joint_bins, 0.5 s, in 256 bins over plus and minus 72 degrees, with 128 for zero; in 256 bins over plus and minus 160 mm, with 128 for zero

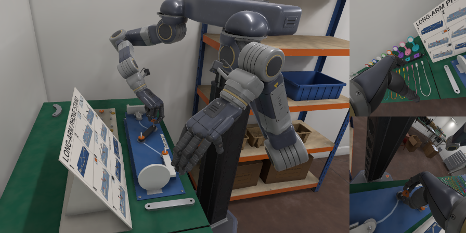R joints 59 70 -117 123 -88 60 115, 212 -90 97, 0 0 -100, -57 82 0, 16, tips 15 31 124, 24 62 126, 6 62 124, -10 43 56, -22 42 51. L joints 91 49 -41 123 65 -110 -1, 337 398 279, 0 0 -100, -100 0 0, 96, tips 15 12 123, 21 -106 124, 4 -106 125, -13 -107 122, -28 -104 102. Torso joints 618. Base. Camera 627 754 613, -46 -75 -47, -87 49 6

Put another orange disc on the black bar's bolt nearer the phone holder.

128 127 127 127 127 127 127 3 128 128 128 128 128 128 128 128 128 128 128 128 128 128 128 128 128 128 128 128 128 128 255 128 128 128 128 128 128 128 128 128 128 128 128 128 128 128 128 128 128 128
